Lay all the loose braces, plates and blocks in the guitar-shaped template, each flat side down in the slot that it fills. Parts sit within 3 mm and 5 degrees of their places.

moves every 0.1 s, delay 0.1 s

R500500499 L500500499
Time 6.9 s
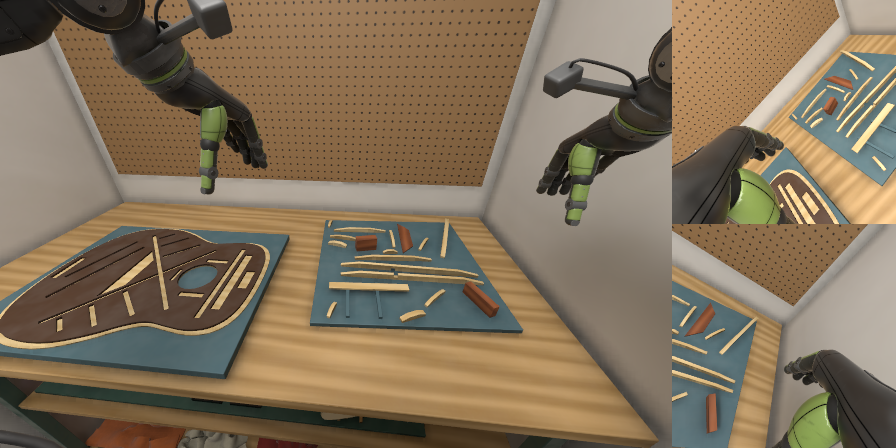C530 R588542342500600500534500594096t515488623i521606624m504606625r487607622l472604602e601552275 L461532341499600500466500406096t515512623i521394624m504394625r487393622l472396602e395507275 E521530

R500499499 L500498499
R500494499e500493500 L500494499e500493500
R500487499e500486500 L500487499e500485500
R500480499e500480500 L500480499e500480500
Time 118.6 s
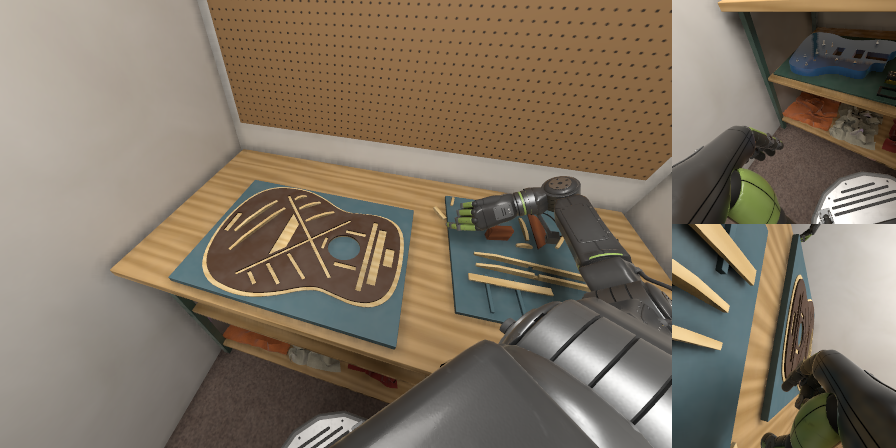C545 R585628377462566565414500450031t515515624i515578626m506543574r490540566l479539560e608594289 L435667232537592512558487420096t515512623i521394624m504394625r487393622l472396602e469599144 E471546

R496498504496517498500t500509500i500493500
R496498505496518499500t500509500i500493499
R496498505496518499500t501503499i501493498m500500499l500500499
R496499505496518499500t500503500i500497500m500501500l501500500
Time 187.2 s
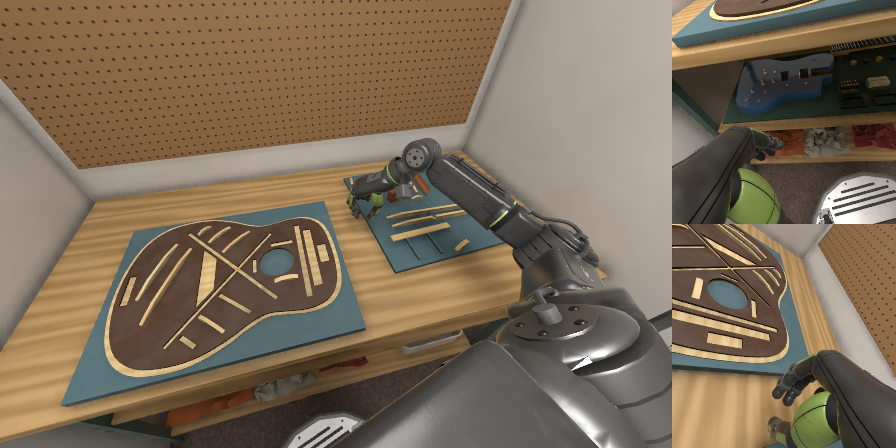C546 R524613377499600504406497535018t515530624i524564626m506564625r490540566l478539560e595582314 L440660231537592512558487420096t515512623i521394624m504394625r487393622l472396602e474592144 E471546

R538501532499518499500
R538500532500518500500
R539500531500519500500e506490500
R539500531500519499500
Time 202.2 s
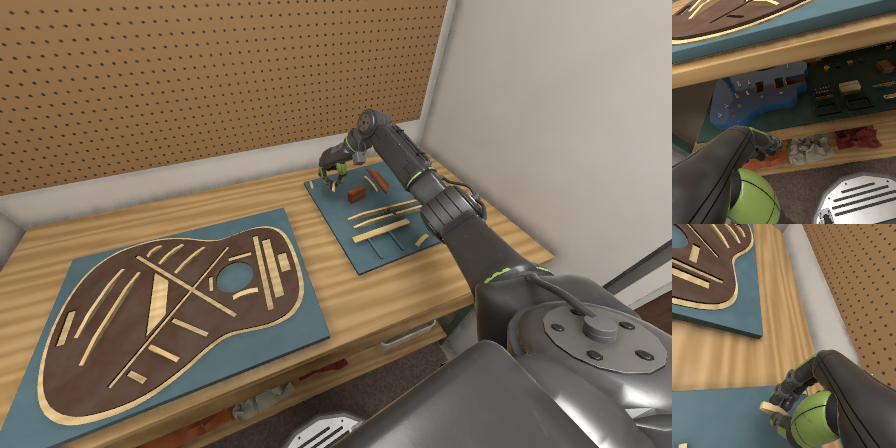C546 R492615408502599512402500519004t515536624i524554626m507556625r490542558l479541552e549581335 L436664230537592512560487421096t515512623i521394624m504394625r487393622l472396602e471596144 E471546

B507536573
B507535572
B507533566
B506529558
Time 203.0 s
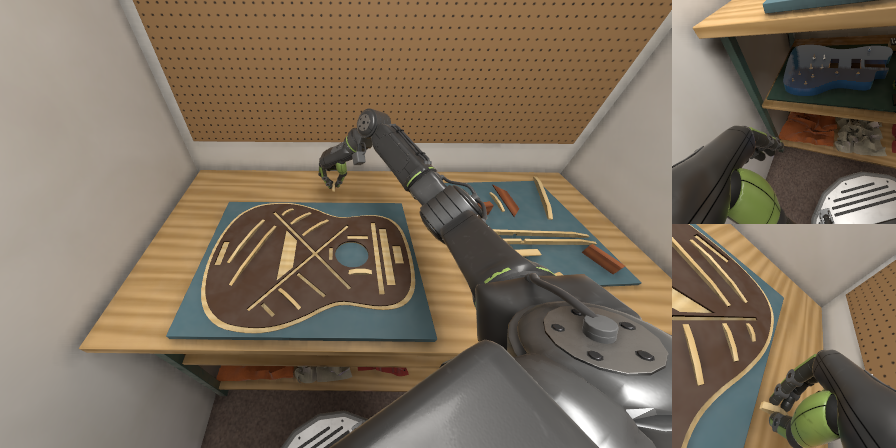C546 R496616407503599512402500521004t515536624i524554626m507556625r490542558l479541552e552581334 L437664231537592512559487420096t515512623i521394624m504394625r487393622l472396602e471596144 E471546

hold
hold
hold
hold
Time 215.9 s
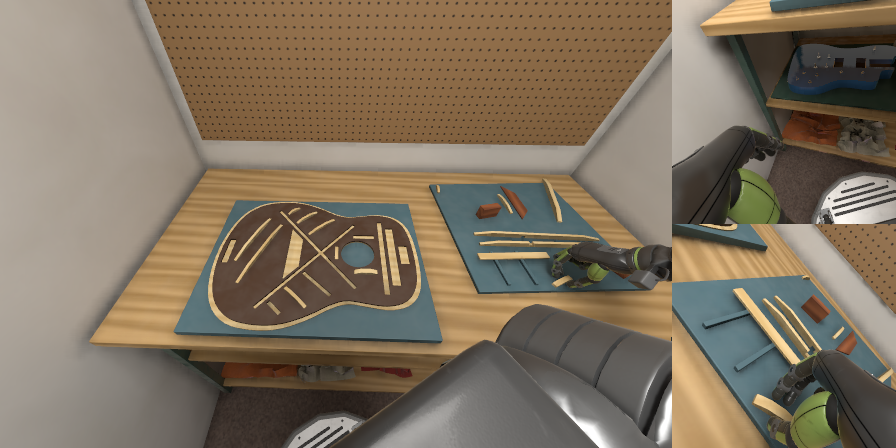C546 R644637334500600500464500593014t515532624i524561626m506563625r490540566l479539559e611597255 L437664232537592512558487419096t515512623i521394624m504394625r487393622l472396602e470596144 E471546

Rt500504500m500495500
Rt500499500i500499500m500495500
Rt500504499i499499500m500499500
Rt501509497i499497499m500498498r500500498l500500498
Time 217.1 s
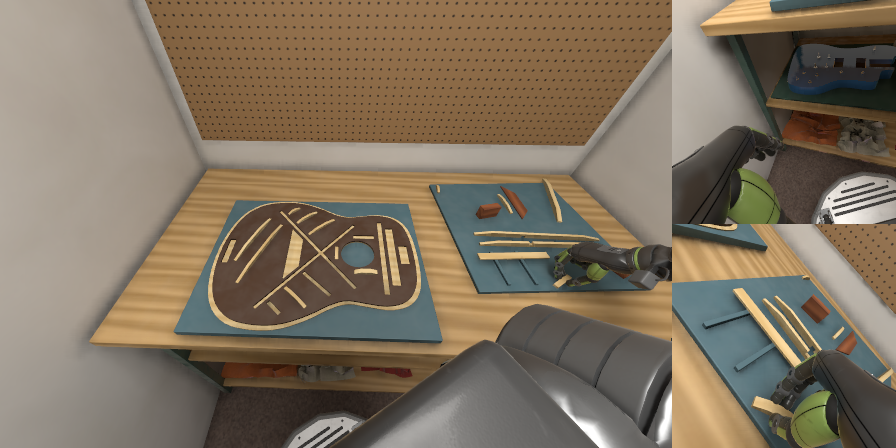C546 R644637334500600500464500593008t515534624i524556625m506559625r490540559l479540554e611597255 L437664232537592512558487419096t515512623i521394624m504394625r487393622l472396602e470596144 E471546

hold
Rr499501499l500501499
R499498500
R499495500
R499489500
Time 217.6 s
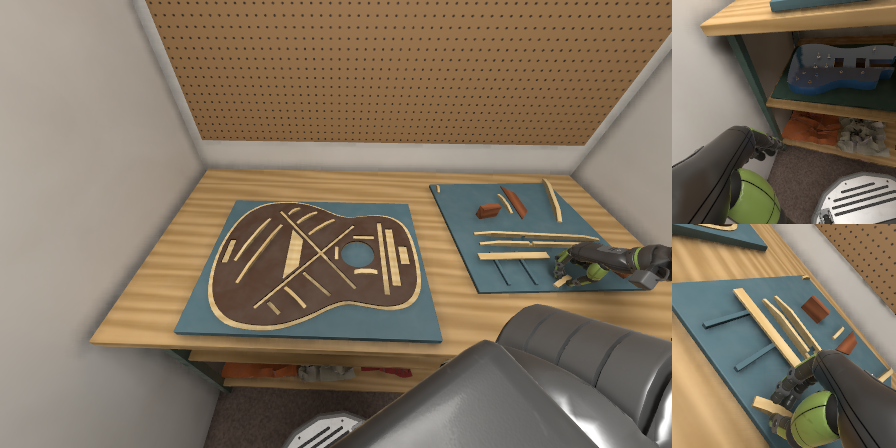C546 R644636334500600500464500593008t515534625i524557625m506559625r490541558l478541552e611597255 L437664232537592512558487419096t515512623i521394624m504394625r487393622l472396602e470596144 E471546

R498482501
R498476501
R499472500
R499472500e508487499
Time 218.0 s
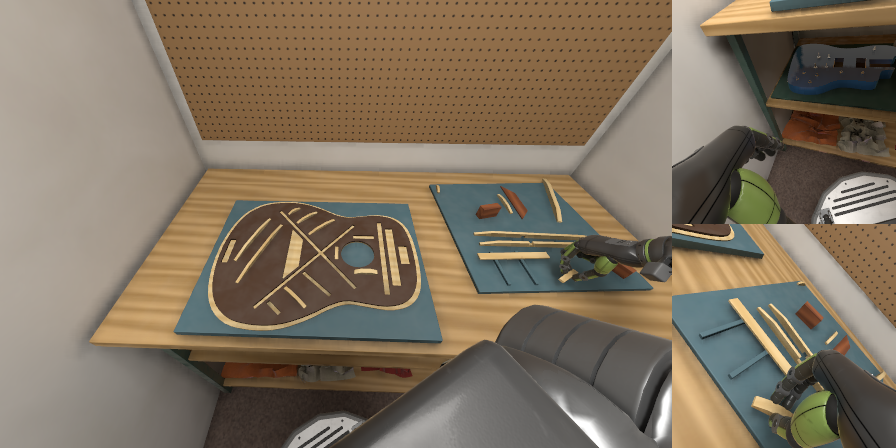C546 R644629334500600500464500593008t515534625i524557625m506559625r490541558l478541552e613595255 L437664232537592512558487419096t515512623i521394624m504394625r487393622l472396602e470596144 E471546

R498476501
R498483501
R499489501
R499494501
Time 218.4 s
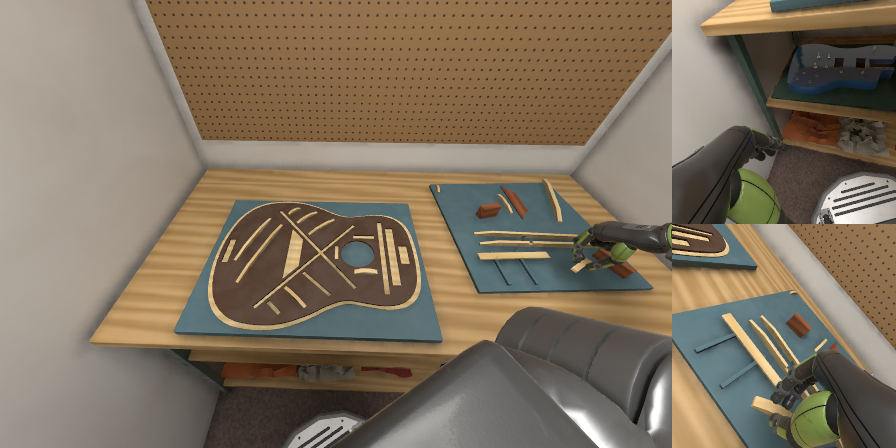C546 R644618334500600500464500593008t515534625i524557625m506559625r490541558l478541552e615591255 L437664232537592512558487419096t515512623i521394624m504394625r487393622l472396602e470596144 E471546

hold
R499500500
hold
hold
R490501503500501500500
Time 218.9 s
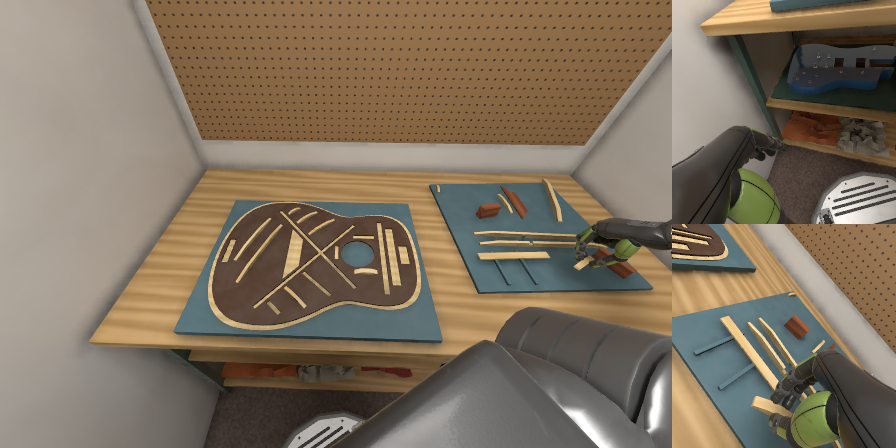C546 R644616334500600500464500593008t515534625i524557625m506559625r490541558l478541552e615590255 L437664232537592512558487419096t515512623i521394624m504394625r487393622l472396602e470596144 E471546

R480501505500502500500
R470500508500503500500
R463500511500504500500
R456501513499505500500
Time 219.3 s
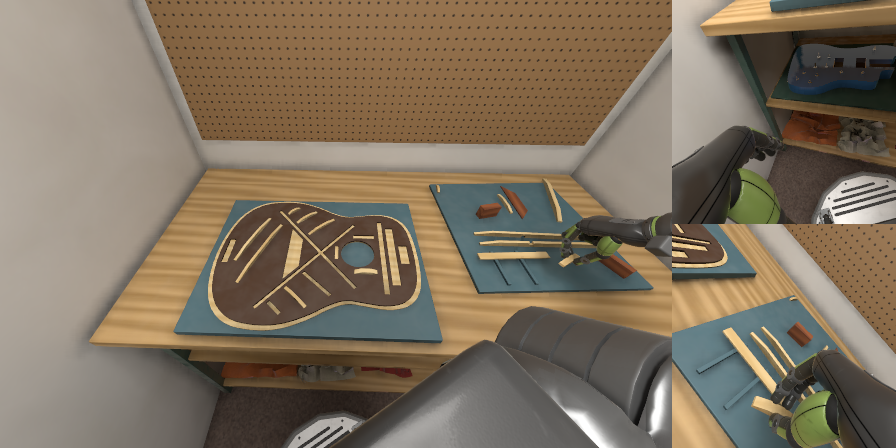C546 R633616338500600500468500595008t515534625i524557625m506559625r490541558l478541552e613593253 L437664232537592512558487419096t515512623i521394624m504394625r487393622l472396602e470596144 E471546

R451501514500505500500
R450501514500505500500
R450502514500505501500
R450501514500506501500
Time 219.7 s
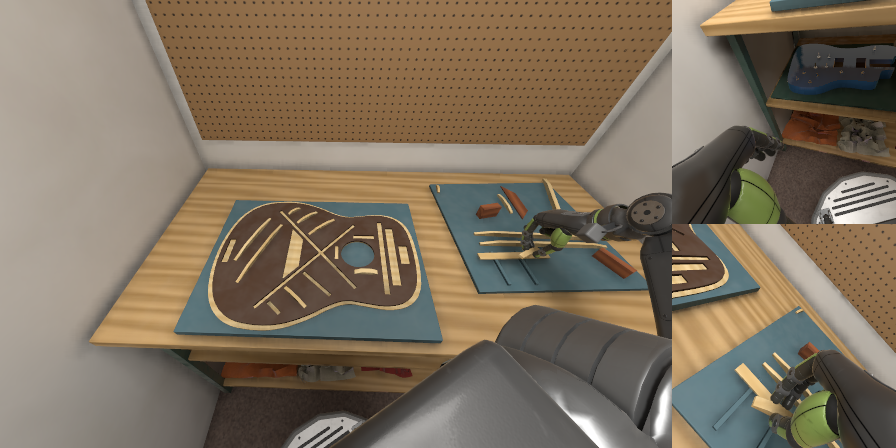C546 R615617343500600499475501597008t515534625i524557625m506559625r490541558l478541552e612596253 L437664232537592512558487419096t515512623i521394624m504394625r487393622l472396602e470596144 E471546

R450501514500506501500
R450501514500505500500
R450501514500505500500
R450501514500506501500
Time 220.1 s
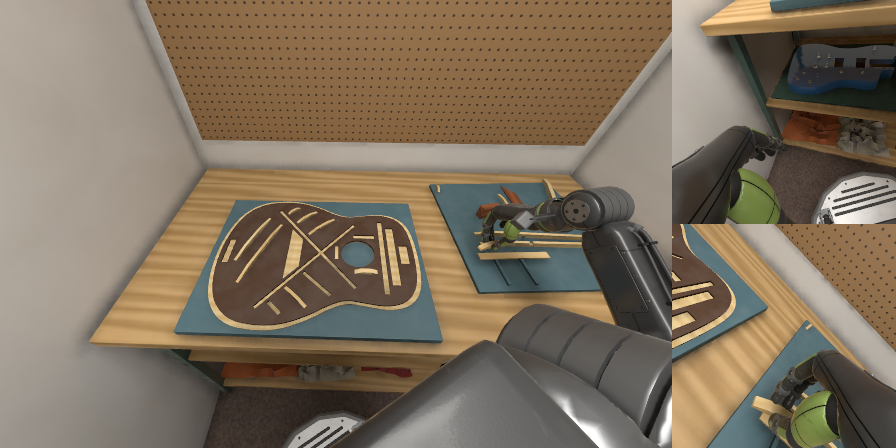C546 R593617349500600499483501599008t515534625i524557625m506559625r490541558l478541552e611598258 L437664232537592512558487419096t515512623i521394624m504394625r487393622l472396602e470596144 E471546

R451502514500506501500t500508498r500501499
R451502514500506501500
R451501514500506501500
R451501514500505500500
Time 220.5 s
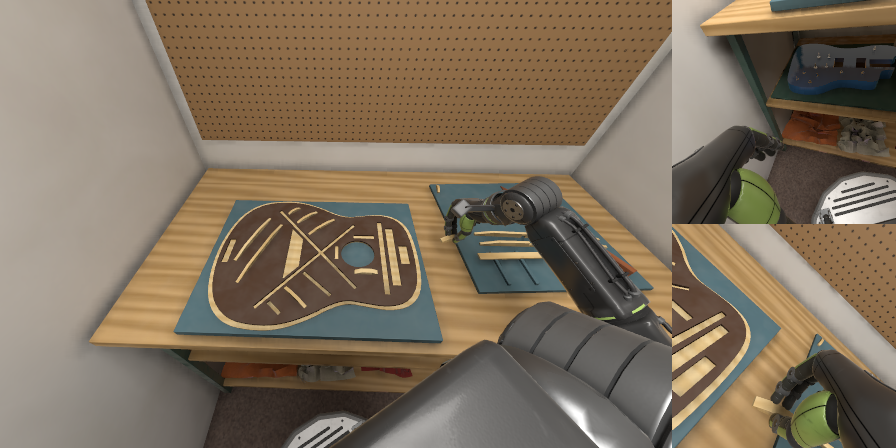C546 R572617356499600499492501600008t515534625i524557625m506559625r490542557l478541552e611597269 L437664232537592512558487419096t515512623i521394624m504394625r487393622l472396602e470596144 E471546

R451501514500505500500
R451501514500506501500
R452502513500506501500e485489546
R453503513500506501500e474501543
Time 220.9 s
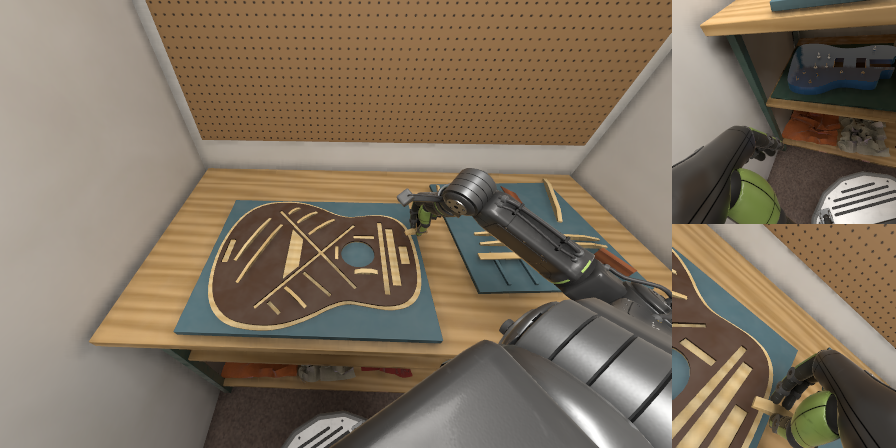C546 R551617362499600499500501600008t515534625i524557625m506559625r490542557l478541552e609591288 L437664232537592511558487419096t515512623i521394624m504394625r487393622l472396602e470596144 E471546

R454503514500506501500e464514539
R453506514500505501500e456523533
R453510514500504501500
R460515511500504500500
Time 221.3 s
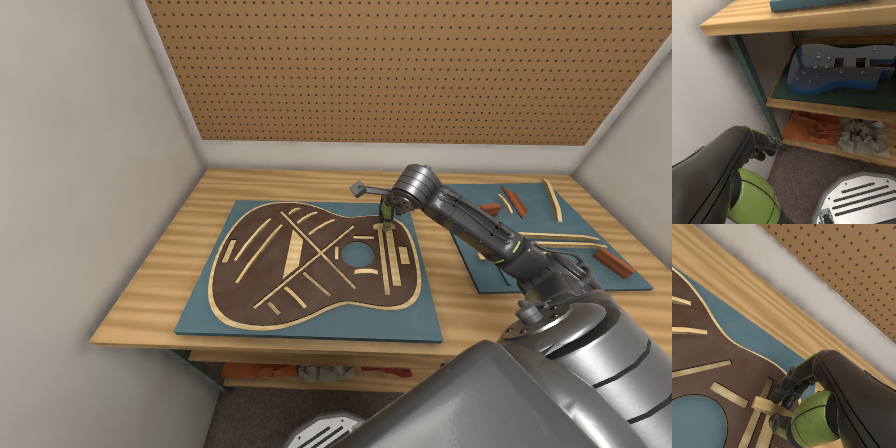C546 R530619368498600499508501600008t515534625i524557625m506559625r490542557l478541552e594596306 L437664231537592512558487419096t515512623i521394624m504394625r487393622l472396602e470596144 E471546

R471521507501503500500
R484521504
R494517501
R499510500
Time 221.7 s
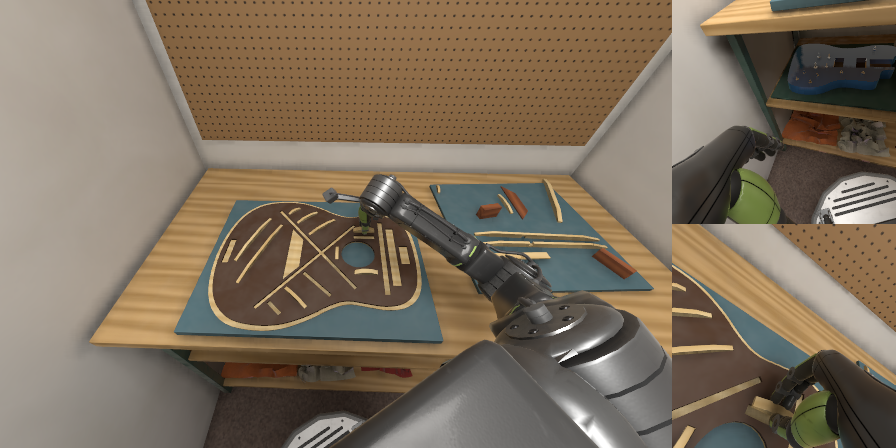C546 R520626371498600500512501599008t515534625i524557625m506559625r490542557l478541552e582603310 L437664231537592512558487419096t515512623i521394624m504394625r487393622l472396602e470596144 E471546

R500505500
hold
hold
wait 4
R501501499
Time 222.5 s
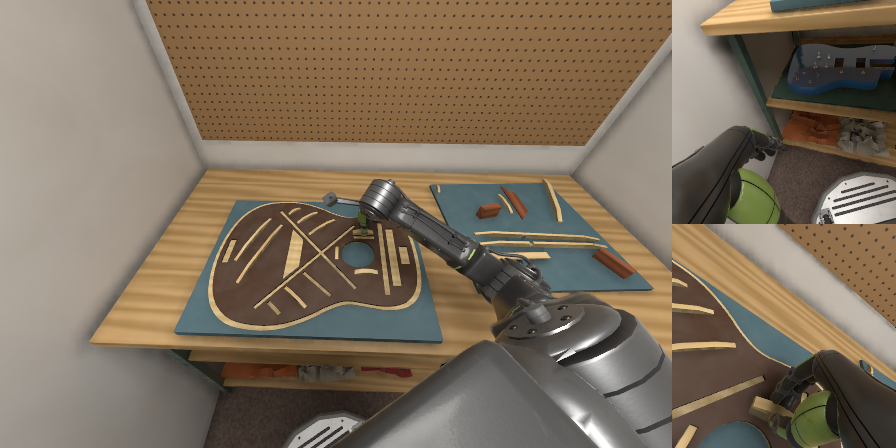C546 R520628371498600500512500599008t515534625i524557625m506559625r490542557l478541552e581604309 L437664231537592512558487419096t515512623i521394624m504394625r487393622l472396602e470596144 E471546

hold
hold
hold
R500503499499503499500
R501506498498504499500
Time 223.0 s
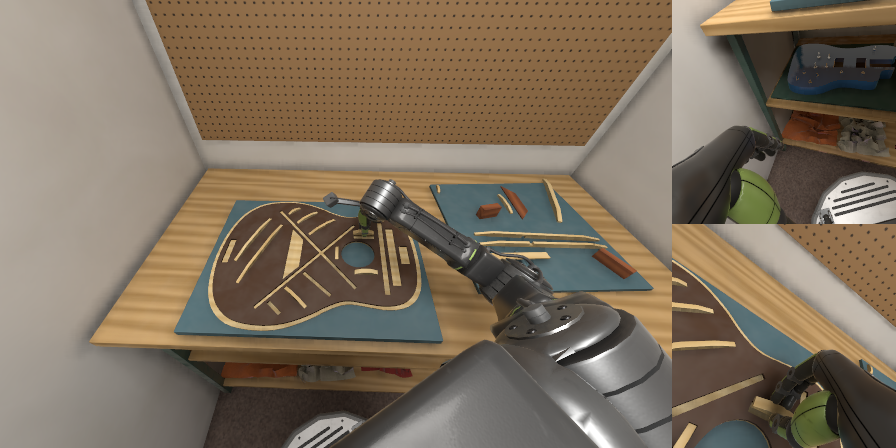C546 R520628371498600500512500599008t515534625i524557625m506559625r490542557l478541552e582604309 L437664231537592512558487419096t515512623i521394624m504394625r487393622l472396602e470596144 E471546

R500507499
R500506500
R499504499
R499503499
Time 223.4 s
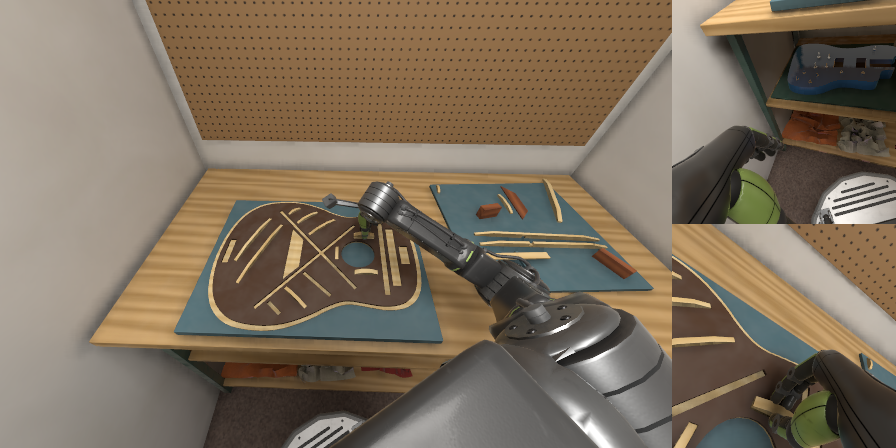C546 R521630370499600498515502599008t515534625i524557625m506559625r490542557l478541552e581605309 L437664231537592512558487419096t515512623i521394624m504394625r487393622l472396602e470596144 E471546

R500502500
R501502501500501500500
hold
R501501499
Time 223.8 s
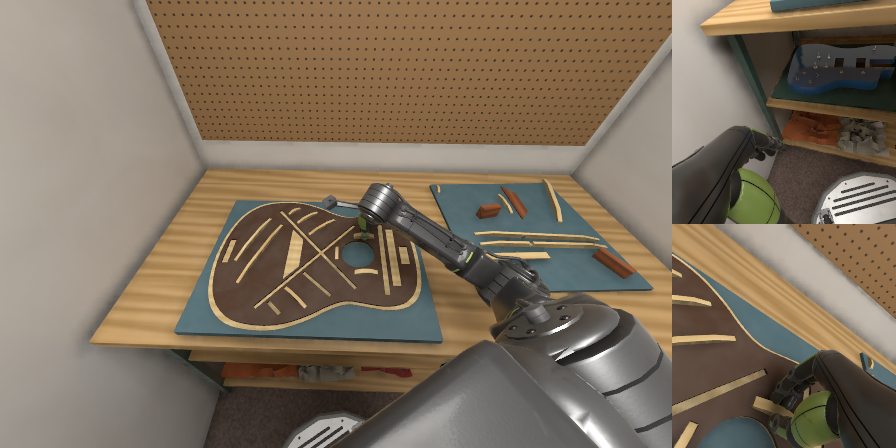C546 R521631370499600498516502599008t515534625i524557625m506559625r490542557l478541552e581605308 L437664231537592512558487419096t515512623i521394624m504394625r487393622l472396602e470596144 E471546

R500501499
R499501500
hold
hold
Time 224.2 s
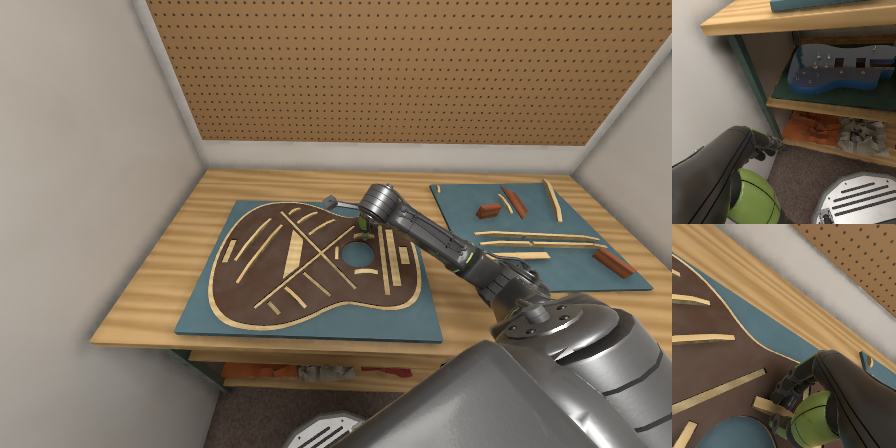C546 R521631370499600498516502599008t515534625i524557625m506559625r490542557l478541552e581605308 L437664231537592512558487419096t515512623i521394624m504394625r487393622l472396602e470596144 E471546

Rt501506498i500497499m500498499
Rt500502500i500499500m500499500
Rt500499500i500501500m500501500
Rt500497500i500503500m500503500
Rt500495500i500505500m500505500
